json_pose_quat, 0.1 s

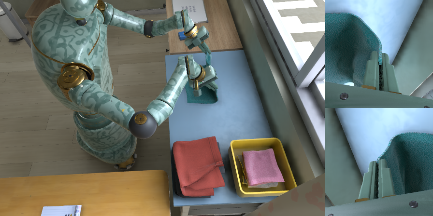R 666 -169 913, 62 8 -78, -78 -1 -62, 3. L 669 48 916, 60 -28 -75, 78 1 62, 3. Base. Camera 464 -781 1695, -3 55 -83, 100 -3 -6
{"right": {"position": [0.666, -0.169, 0.913], "rotation": [0.260, -0.679, 0.655, -0.205], "gripper": 0.003}, "left": {"position": [0.669, 0.048, 0.916], "rotation": [0.327, 0.689, 0.632, 0.138], "gripper": 0.003}, "base": [0.000, 0.000, 0.000]}

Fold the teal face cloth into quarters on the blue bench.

{"right": {"position": [0.651, -0.168, 0.901], "rotation": [0.271, -0.676, 0.651, -0.217], "gripper": 0.002}, "left": {"position": [0.655, 0.049, 0.906], "rotation": [0.338, 0.687, 0.625, 0.151], "gripper": 0.001}}
